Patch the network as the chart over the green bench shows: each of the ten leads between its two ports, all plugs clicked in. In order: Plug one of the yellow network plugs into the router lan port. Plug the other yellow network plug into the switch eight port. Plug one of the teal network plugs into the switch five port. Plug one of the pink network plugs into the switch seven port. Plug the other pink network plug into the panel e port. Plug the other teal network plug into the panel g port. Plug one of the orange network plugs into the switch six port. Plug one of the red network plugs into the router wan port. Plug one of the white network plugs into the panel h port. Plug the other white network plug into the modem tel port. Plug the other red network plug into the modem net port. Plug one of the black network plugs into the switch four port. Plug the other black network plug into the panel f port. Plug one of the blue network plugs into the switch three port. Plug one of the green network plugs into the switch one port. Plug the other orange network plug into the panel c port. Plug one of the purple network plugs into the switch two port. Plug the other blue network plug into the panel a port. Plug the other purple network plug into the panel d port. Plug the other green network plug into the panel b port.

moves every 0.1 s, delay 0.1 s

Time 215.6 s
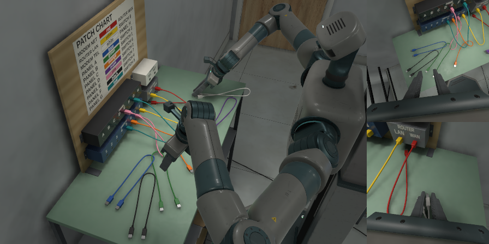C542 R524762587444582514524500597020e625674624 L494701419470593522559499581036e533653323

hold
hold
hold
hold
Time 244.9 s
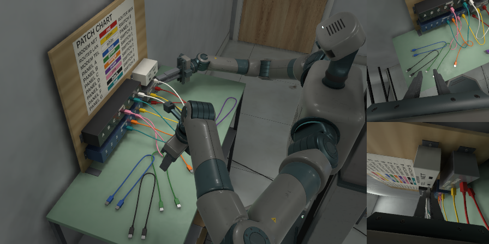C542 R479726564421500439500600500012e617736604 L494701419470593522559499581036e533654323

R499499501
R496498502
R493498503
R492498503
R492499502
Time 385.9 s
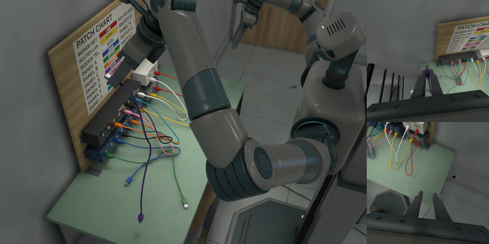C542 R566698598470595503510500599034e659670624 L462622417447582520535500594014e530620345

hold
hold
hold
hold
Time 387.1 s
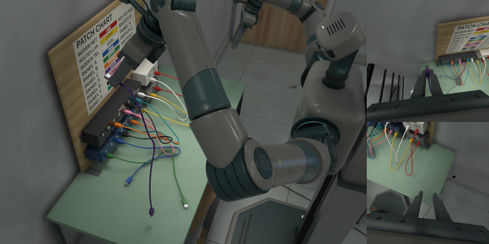C542 R566698598470595503510500599034e659670624 L462622417447582520535500594014e530620345

hold
hold
hold
hold
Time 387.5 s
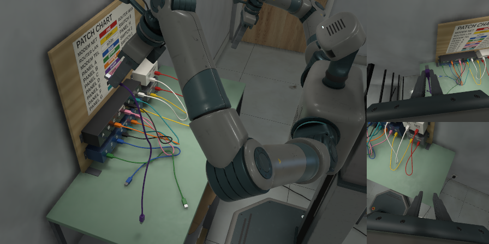C542 R566698598470595503510500599034e659670624 L462622417447582520535500594014e530620345

hold
hold
hold
hold
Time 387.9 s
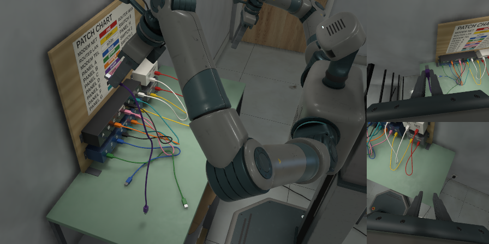C542 R566698598470595503510500599034e659670624 L462622417447582520535500594014e530620345

hold
hold
hold
hold
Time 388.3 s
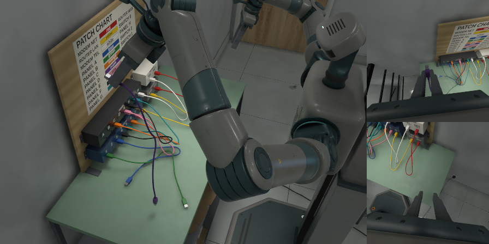C542 R566698598470595503510500599034e659670624 L462622417447582520535500594014e530620345

hold
hold
hold
hold
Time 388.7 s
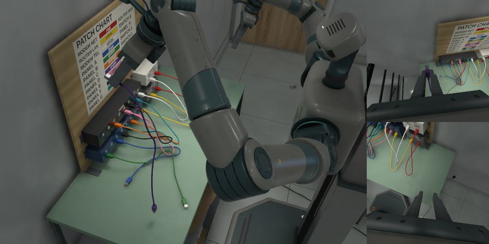C542 R566698598470595503510500599034e659670624 L462622417447582520535500594014e530620345

hold
hold
hold
hold
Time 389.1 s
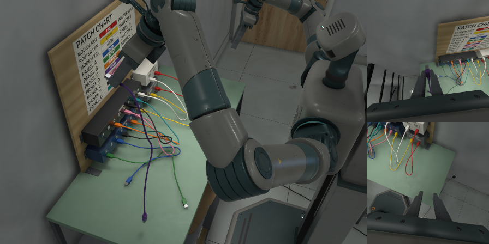C542 R566698598470595503510500599034e659670624 L462622417447582520535500594014e530620345

hold
hold
hold
hold
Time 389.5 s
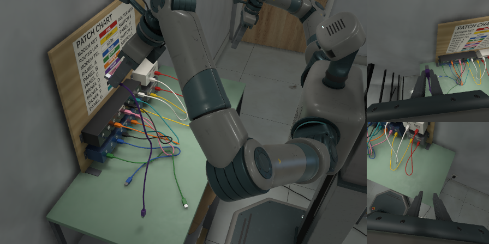C542 R566698598470595503510500599034e659670624 L462622417447582520535500594014e530620345

hold
hold
hold
hold
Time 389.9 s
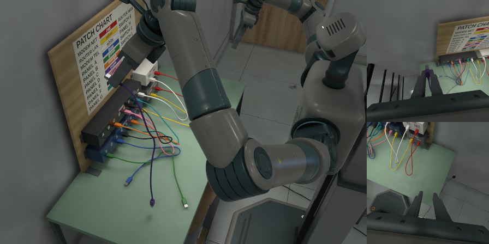C542 R566698598470595503510500599034e659670624 L462622417447582520535500594014e530620345

hold
hold
hold
hold
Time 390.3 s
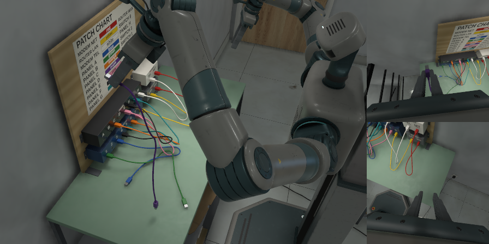C542 R566698598470595503510500599034e659670624 L462622417447582520535500594014e530620345

hold
hold
hold
hold
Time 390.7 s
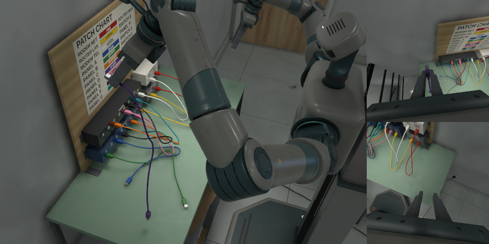C542 R566698598470595503510500599034e659670624 L462622417447582520535500594014e530620345

hold
hold
hold
hold
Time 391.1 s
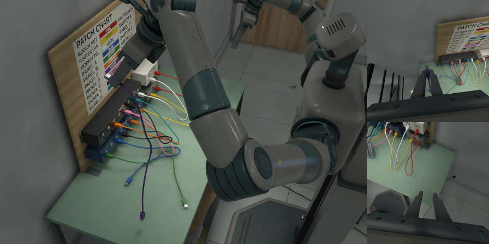C542 R566698598470595503510500599034e659670624 L462622417447582520535500594014e530620345

hold
hold
hold
hold
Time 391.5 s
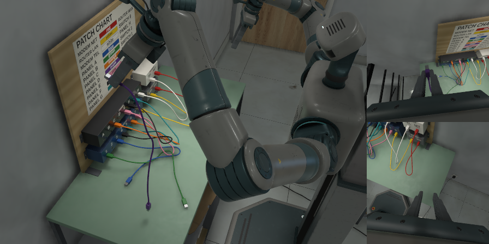C542 R566698598470595503510500599034e659670624 L462622417447582520535500594014e530620345

hold
hold
L503500497502501499500
L505500494503502498500
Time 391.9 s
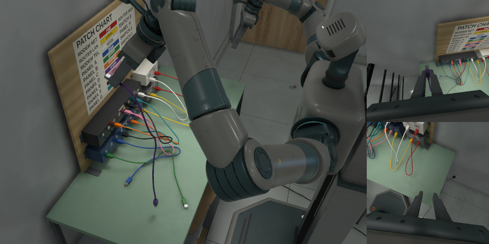C542 R566698598470595503510500599034e659670624 L462622417447582520535500594014e530620345

L510501489507505495500
L515502484510507492500
L520504479513510489500
L523504476515511487500
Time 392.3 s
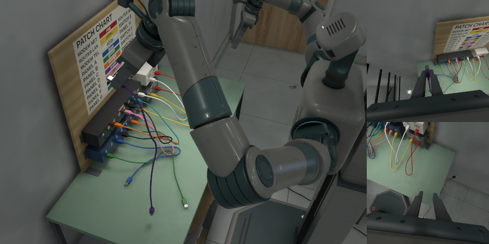C542 R566699598470595503510500599034e659670624 L465623413453584529540490591014e531624340

L525505474515513485500e507523478
L525505474515513484500
L524507476514513485500
L521510478513512486500
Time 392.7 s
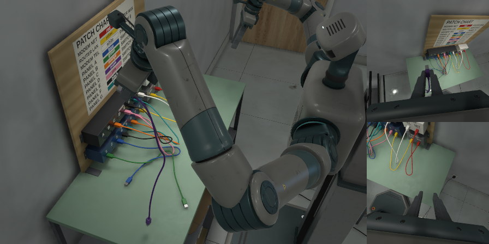C542 R566698598470595503510500599034e659670624 L473625405473583548549469582014e533632333

L518515482510511488500
L515520486508509489500
L511524491506508491500
L508525497504506492500
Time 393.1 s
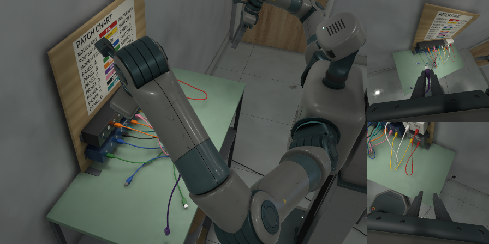C542 R566698598470595503510500599034e659670624 L478630400490580560552453571014e533639328

L504526506503505494500
L500526517501504495500
L495526529500504496500e491503506
L491526539499503496500
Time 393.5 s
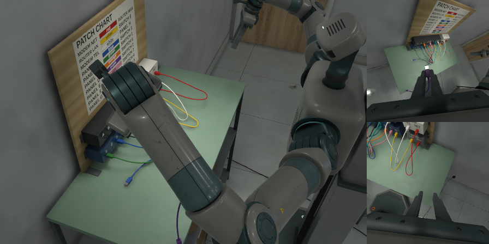C542 R566698598470595503510500599034e659670624 L479639402499578562553447567014e532644328

R501500500 L488525545498503497500
L487525548498502498500
L487526549498502499500
L487527549498503499500
